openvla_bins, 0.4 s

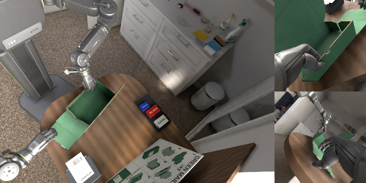R -435 215 766, 15 -5 99, 54 -83 -13, 42, tips 12 12 104, 18 67 106, 3 67 105, -11 67 102, -23 69 92. L -288 -16 878, -38 35 86, -65 -76 2, 0, tips 14 -34 104, 18 -44 106, 4 -42 104, -11 -39 102, -23 -39 92. Base. Camera 888, 22 -47 -86

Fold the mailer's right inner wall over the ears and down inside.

137 117 138 128 128 128 134 128 128 128 128 128 128 128 128 128 128 128 128 128 128 128 118 131 141 115 147 115 0 128 128 128 128 128 128 128 128 128 128 128 128 128 128 128 128 128 128
